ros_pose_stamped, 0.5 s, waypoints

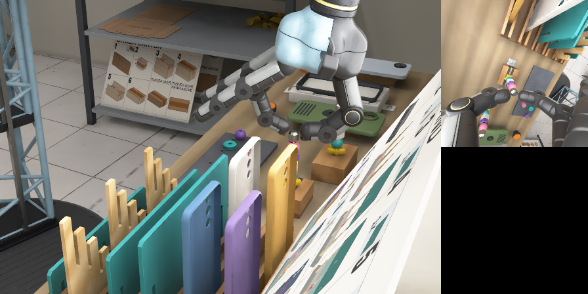R 777 99 113, -17 -13 -98, -74 -63 21, 13, tips 0 -20 158, 30 125 157, 0 17 160, -30 123 159. Camera 1310 -550 531, -64 61 -47, 69 72 0
pose: {position: {x: 0.7766, y: 0.0993, z: 0.1132}, orientation: {x: 0.902, y: -0.418, z: -0.050, w: 0.096}}
gripper: {position: 0.0133}
thumb: {thumb_x: 0.0000, thumb_y: -0.0195, thumb_z: 0.1577}
index: {index_x: 0.0303, index_y: 0.1247, index_z: 0.1569}
middle: {middle_x: 0.0000, middle_y: 0.0171, middle_z: 0.1599}
ring: {ring_x: -0.0303, ring_y: 0.1227, ring_z: 0.1588}

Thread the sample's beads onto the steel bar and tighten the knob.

pose: {position: {x: 0.7773, y: 0.0994, z: 0.1134}, orientation: {x: 0.895, y: -0.432, z: -0.050, w: 0.098}}
gripper: {position: 0.0054}
thumb: {thumb_x: 0.0000, thumb_y: -0.0150, thumb_z: 0.1577}
index: {index_x: 0.0303, index_y: 0.1253, index_z: 0.1569}
middle: {middle_x: 0.0000, middle_y: 0.0126, middle_z: 0.1599}
ring: {ring_x: -0.0303, ring_y: 0.1253, ring_z: 0.1564}
